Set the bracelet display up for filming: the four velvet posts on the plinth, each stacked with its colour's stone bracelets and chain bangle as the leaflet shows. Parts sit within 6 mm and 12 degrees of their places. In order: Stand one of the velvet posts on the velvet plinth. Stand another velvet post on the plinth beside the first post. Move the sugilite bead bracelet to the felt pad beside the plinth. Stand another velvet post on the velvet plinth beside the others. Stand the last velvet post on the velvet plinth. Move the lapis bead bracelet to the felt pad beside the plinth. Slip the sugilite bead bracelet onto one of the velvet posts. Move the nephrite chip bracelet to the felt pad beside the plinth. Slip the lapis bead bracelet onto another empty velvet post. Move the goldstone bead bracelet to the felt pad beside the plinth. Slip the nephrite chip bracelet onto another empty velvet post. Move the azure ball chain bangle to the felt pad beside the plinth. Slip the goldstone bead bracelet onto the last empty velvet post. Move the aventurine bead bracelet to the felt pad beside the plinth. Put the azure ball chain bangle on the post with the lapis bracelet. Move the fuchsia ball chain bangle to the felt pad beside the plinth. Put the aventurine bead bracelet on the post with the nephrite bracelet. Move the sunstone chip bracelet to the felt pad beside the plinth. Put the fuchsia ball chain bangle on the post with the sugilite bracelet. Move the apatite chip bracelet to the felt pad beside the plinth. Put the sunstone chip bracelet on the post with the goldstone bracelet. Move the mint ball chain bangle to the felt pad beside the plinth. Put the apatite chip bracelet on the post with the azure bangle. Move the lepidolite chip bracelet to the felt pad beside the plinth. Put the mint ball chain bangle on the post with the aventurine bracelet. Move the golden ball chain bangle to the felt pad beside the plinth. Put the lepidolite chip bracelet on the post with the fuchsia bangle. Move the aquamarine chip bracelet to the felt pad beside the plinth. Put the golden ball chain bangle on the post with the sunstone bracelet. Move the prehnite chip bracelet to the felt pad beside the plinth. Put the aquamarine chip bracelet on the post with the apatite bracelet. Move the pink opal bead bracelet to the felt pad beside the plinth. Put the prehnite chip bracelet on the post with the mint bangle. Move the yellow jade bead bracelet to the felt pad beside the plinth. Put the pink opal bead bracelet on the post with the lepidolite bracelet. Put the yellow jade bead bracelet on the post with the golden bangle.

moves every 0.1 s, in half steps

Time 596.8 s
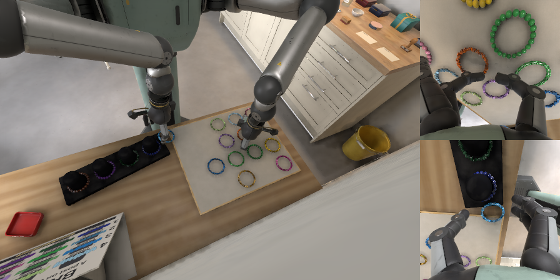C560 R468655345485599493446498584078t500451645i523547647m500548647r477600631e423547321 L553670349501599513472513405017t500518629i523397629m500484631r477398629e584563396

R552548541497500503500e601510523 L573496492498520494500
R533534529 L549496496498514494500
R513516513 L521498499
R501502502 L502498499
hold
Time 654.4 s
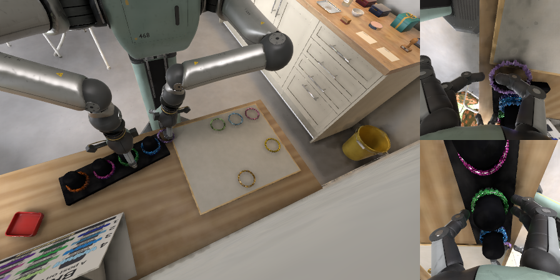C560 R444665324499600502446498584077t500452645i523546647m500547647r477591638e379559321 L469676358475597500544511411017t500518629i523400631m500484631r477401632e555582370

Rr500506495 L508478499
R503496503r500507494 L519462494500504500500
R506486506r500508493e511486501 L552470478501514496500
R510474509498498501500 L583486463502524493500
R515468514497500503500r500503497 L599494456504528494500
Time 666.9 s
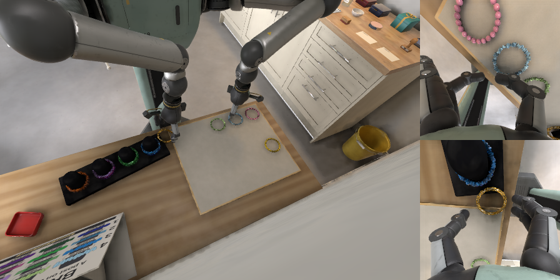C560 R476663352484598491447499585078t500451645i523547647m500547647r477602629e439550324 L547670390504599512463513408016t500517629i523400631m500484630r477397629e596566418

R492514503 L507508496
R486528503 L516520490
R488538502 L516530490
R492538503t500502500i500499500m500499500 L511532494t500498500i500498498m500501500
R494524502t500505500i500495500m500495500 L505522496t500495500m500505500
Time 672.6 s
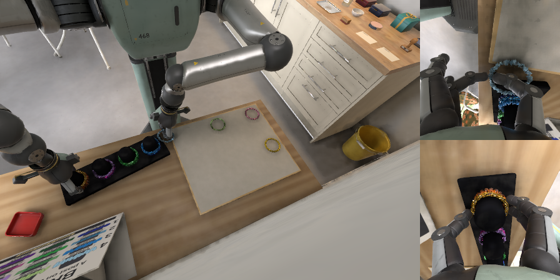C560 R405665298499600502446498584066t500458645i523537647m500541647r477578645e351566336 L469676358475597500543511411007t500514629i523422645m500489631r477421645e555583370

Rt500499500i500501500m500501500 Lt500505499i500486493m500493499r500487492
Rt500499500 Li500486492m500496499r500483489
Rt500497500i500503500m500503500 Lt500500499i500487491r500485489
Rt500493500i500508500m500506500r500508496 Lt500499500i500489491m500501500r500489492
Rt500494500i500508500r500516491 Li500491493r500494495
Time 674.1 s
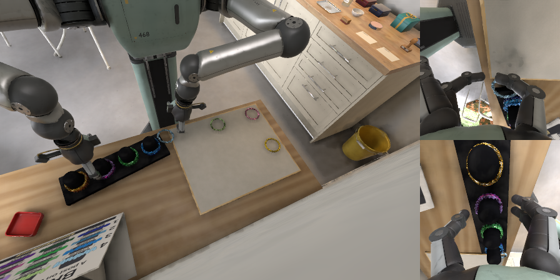C560 R422654311495600498446499584078t500451645i523546647m500547647r477603629e358559332 L485670364481598507522511403016t500518629i523398629m500484631r477401632e565575376

R584472567498500505500e577458465 L559498524502526493500
R585478568498500505500e594456466 L560498526502528493500
R585486568498500505500e603462467 L560498526502528493500
R588492567497500503500e612470468 L560496526501528491500r500496496
R591496568497500503500e622476473 L562498526501526491500
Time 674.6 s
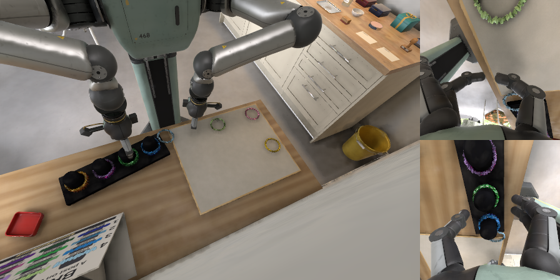C560 R445650328490599495446499584078t500451645i523546647m500547647r477603629e384549323 L502670371491599512497512401016t500518629i523398629m500484631r477400631e572570382

R588498567498500505500e633468487 L562500526499526492500
R588500567498500505500e640464501 L560500528499528492500
R586504568497500503500e637478511 L560498528499528492500
R581522563497500503500e630506509 L560498526499526492500
R575540559497500503500e626528510 L555498524500524494500
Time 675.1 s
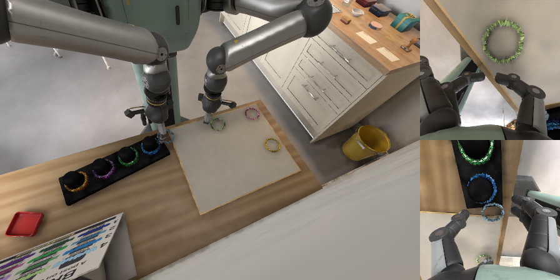C560 R469654346485599492446499584078t500451645i523546647m500547647r477603629e421543322 L518670378500599513473512405016t500518629i523398629m500484631r477400631e579566389

R558552546497500503500e607538510 L549498521500522494500
R538550531497500503500 L542498519500520494500
R518532517 L525498511499512496500
R504512507 L506498506
L499498503
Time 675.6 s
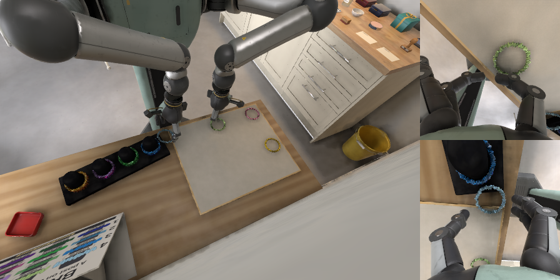C560 R476663352483598491446499584078t500451645i523546647m500547647r477603629e439550324 L526669381504599512462513408016t500518629i523398629m500484631r477400631e583565395

hold
hold
hold
hold
hold
L496498501
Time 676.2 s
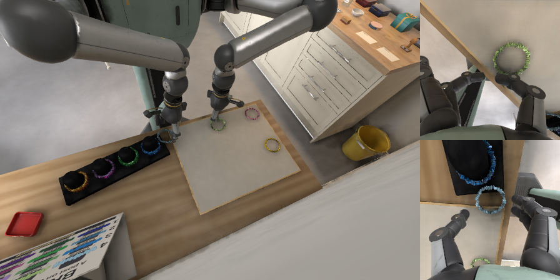C560 R476663352483598491446499584078t500451645i523546647m500547647r477603629e439550324 L526670381505599512462513408016t500518629i523398629m500484631r477400631e583565395

R496500499 L494498500
hold
hold
hold
R492512503501500497500 L509510497e501500502
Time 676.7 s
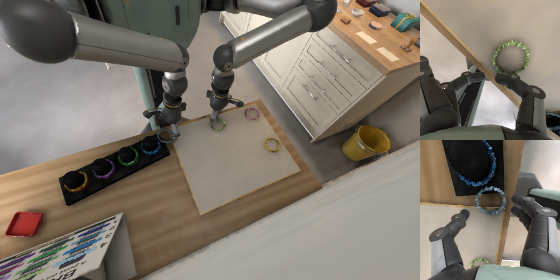C560 R476663352483598491446499584078t500451645i523546647m500547647r477603629e439550324 L526669380505599512462513408016t500518629i523398629m500484631r477400631e583565394

R488528502 L520522491
R489538499501500497500 L520532489
R494538500t500502500i500499500m500499500 L515536493499500498500t500498500m500502500r500498498
R496524499t500505500i500495500m500495500 L508524497t500495500m500505500
R497510503t500508500i500492500m500492500 L500510500m500505500
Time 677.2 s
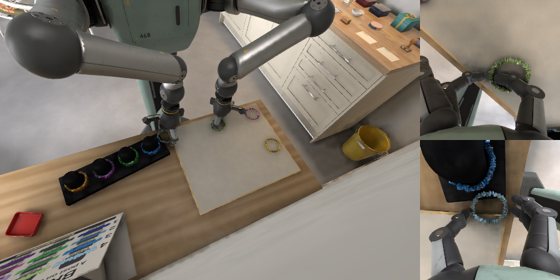C560 R474671351485599492447499585075t500453645i523545647m500546647r477603629e439557322 L530677378505599512462513408012t500515628i523398629m500486631r477400632e584569394

R497502503t500511500i500489500m500489500 Lt500497501m500505500r500497497
Rt500509500i500495500m500495500 Lt500498501m500505500
Rt500498500i500495500m500501500 Lt500498501m500502500
Rt500504499i500497499m500496499 Lt500500499m500504498r500497497
Rt500509499i500493499m500491499r500496503 Lt500496497i500505504m500511493r500499499
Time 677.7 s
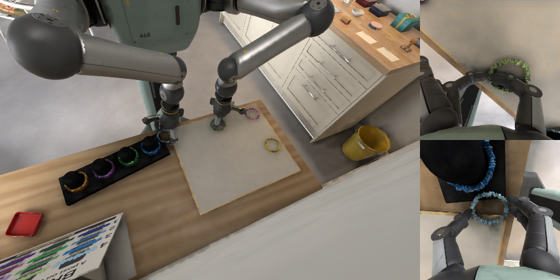C560 R474672352485599492447499585068t500456645i523538647m500542647r477603629e439557322 L530677378505599512463513408004t500512628i523398629m500490631r477401633e584569394

Rt500515498i500490499m500488499r500493506 Lt500492494i500506505m500517487r500502502
Lt500490494i500506505m500517488r500505504
Rt500515498i500490499m500488499r500494505 Lt500489494i500506505m500517489r500506504
R499496503r500494505 L499498503i500506505m500517490r500506504
R501488504r500494505 L492484503500498500500i500507505r500505504
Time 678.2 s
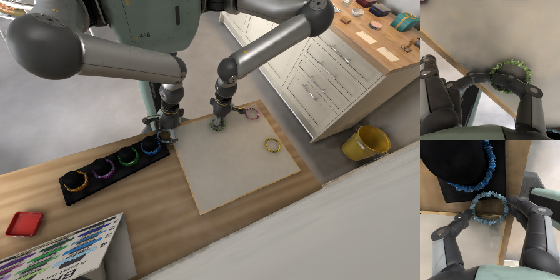C560 R474672352485599492447499585065t500458645i523537647m500541646r477594636e439557322 L530677378505599512463513408002t500512628i523406636m500492629r477409638e584569394

R503480503 L482468498501496502500i500507504r500507504
R501470504502498499500 L456470488501484504500
R499460503501498497500r500498501 L432482479503472508500i500505503
R498452501504496494500r500497502 L418488475503468509500i500507504r500504502
R498442501507492489500 L417488473501466508500r500505502e468508462
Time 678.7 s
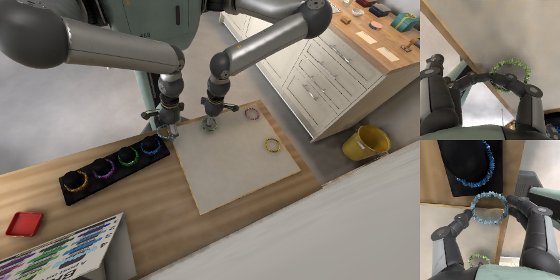C560 R475663352487599493445499583065t500458645i523537647m500541646r477588640e434551322 L517672374498599514479513403002t500512628i523416642m500493630r477416642e579568389

R493440498509490489500r500497502 L420490476499466509500e470508468
R492444494511490488500r500499500 L421492478499468509500t500488492r500504502e468512469
R489456491511490488500 L420494476499468511500e469516470
R481468481509490489500r500499500 L420494476499466511500
R472486467509490489500r500496502 L420496476499466509500
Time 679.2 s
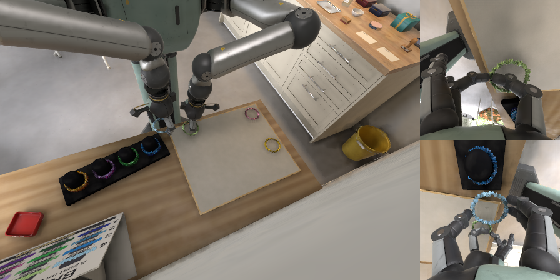C560 R472650349499600501437499577065t500458645i523537647m500541646r477585642e413544321 L495670367486598511510512401002t500512628i523419644m500493630r477422645e570571380

R462500458511490490500 L420498476497468510500
R460506457511492490500r500495502e411520499 L418500477495466510500
R464506464508492491500 L421498478494466508500
R473504471506494494500r500497501 L430498481496472508500
R480504477505494496500 L442498486496476508500
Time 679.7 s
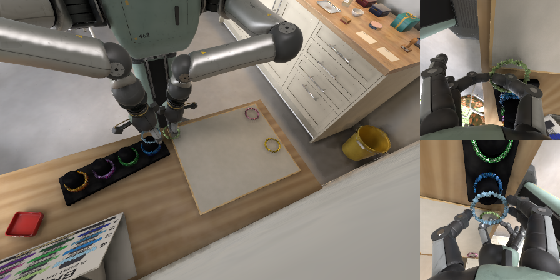C560 R463651339508599510431498572065t500458645i523537647m500541646r477579644e391549320 L474670361477597502538511408002t500512628i523419644m500493630r477422645e559577372

R489502485 L467498490498486505500
R496500495500500500500 L489498498
Li500501500m500516491
hold
hold
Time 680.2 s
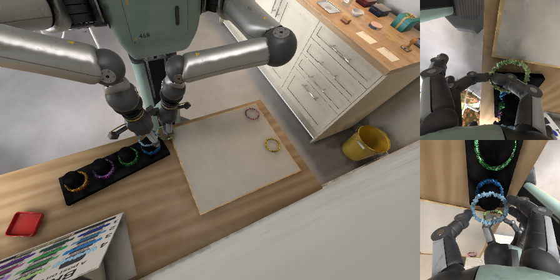C560 R462651336508599511430498571065t500458645i523537647m500541646r477579644e388550321 L469670359475597500543511411002t500512628i523421645m500493630r477422645e556579371

R499498503 Lt500488491i500502501m500516490
hold
hold
R503498503 L503500503
hold
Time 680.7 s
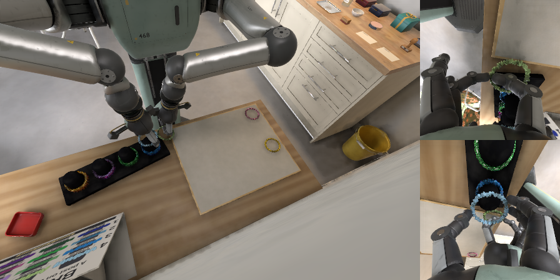C560 R462651336509599511430498571065t500458645i523537647m500541646r477579644e388550321 L469670359475597500543511411002t500512628i523422645m500493630r477422645e556579371

hold
L501498504
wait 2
R499512504496500501500 L498520501
R499528503495500504500 L496538501t500491493m500512493
R501534502495500504500 L496528501t500497498m500504498
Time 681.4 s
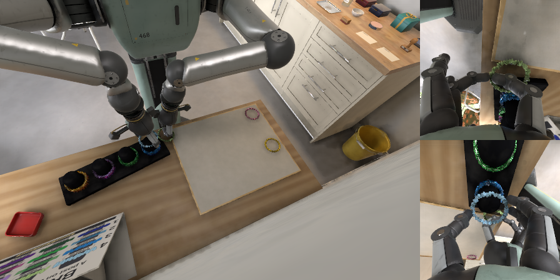C560 R462654336507599509430499571065t500458645i523537647m500541646r477579644e390551320 L469674359475597500543511410002t500512628i523423645m500493630r477422645e556582370

R501532502495500504500 L500510500t500501500m500500501
R499532504 Lm500499500
R499534504t500511499i500492499m500491499 Lt500501500
R501522502t500504500i500497500m500497500 Lt500501500m500499499
R501508502t500499500i500501500m500501500 Lt500504500m500497499
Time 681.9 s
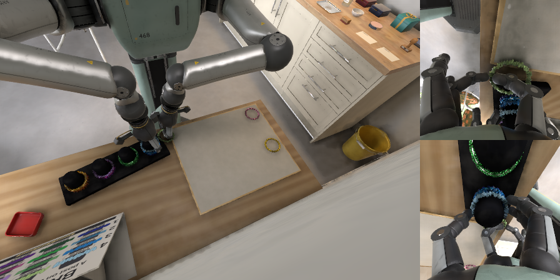C560 R462662336505600507430499571065t500458645i523537647m500541646r477579644e394556317 L469676359475597500543511411005t500514628i523423645m500491631r477422645e556583370

Lt500507500i500492496m500493500r500492496
Rt500499500i500501500m500501500 Lt500505500i500486492r500486492
Rt500499500i500501500m500501500 Lt500502500i500483489r500483489
Rt500497500i500503500m500503500 Lt500499500i500487491r500487491
Rt500494500i500508500m500505500r500508496 Li500488491r500489492
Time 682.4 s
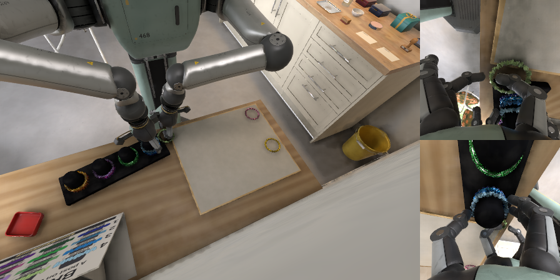C560 R462663336506600507430499571070t500455645i523540647m500544647r477579644e394556317 L469676359475597500543511411017t500519628i523406636m500484630r477406635e556583370

Rt500495500r500516491 Li500492494
Rt500498500m500502500r500516490 Lr500495496
Rr500514490 L501496504i500498498
Rr500509493 L506478506i500499499e508478504
Rr500506495 L518462511499502498500i500499499
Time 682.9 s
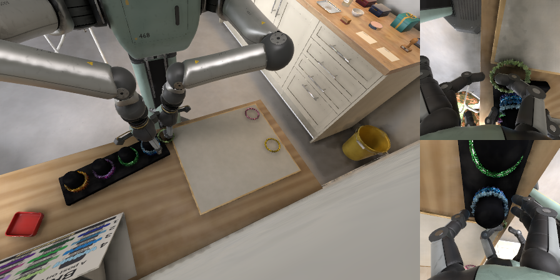C560 R462663336506600507430499571078t500451645i523547647m500547647r477599632e394556317 L469674359475597500543511411016t500518628i523398630m500484630r477398630e556581370

Rr500504497 L552470522501510496500
L586486536502520495500
L603496541502526495500
R503498503 L603500543504528494500
R503490503 L603498543504528492500
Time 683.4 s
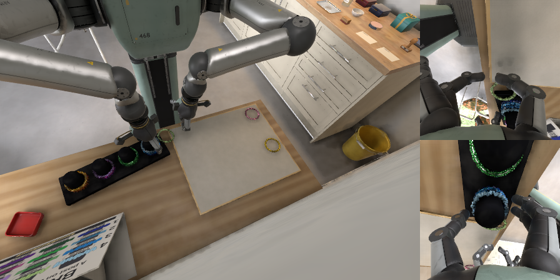C560 R462663336506600507430499571077t500452645i523547647m500547647r477603629e394556317 L491670367479598505527511404016t500518628i523398629m500484630r477398630e572575381

R503482508 L601498544502526493500e559476562
R506482511498500501500 L600498544502526493500
R511488513497502503500 L601498544501526491500
R517498520494506506500e552486499 L603500543501526491500
R524504526491510510500 L601500542501526491500
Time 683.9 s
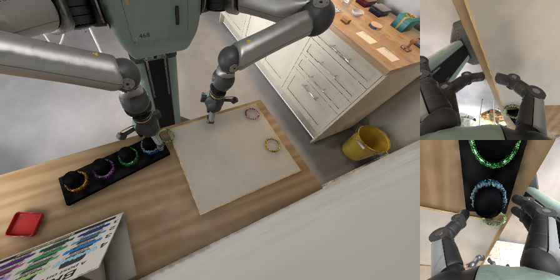C560 R464660339503600505431499573077t500452645i523547647m500547647r477603629e400553318 L519670379488599511503511401016t500518628i523398629m500484630r477398630e588570400

R527504529489512512500 L603498543501526491500
R525504530489512512500 L601498544501526491500
R525504530489512512500 L601498544499526492500e530490583
R522504528491510511500 L599498542499526492500
R522504526493510511500 L601496544499526492500
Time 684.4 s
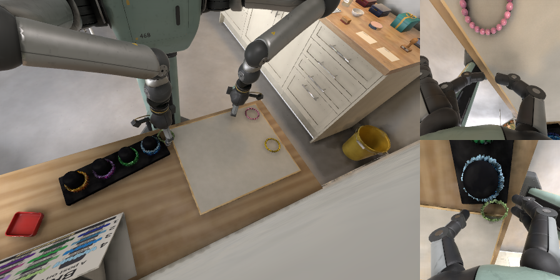C560 R471662346493600496439499579077t500452645i523547647m500547647r477603629e422551319 L544670389496599513482512402016t500518628i523398629m500484630r477398630e599568424

R521504525492510509500 L597498543499526492500
R518504521492508509500 L584498537499522492500
R515502520494506508500 L567498530500518494500
R509502514496504506500 L539498516501510496500
L512498504
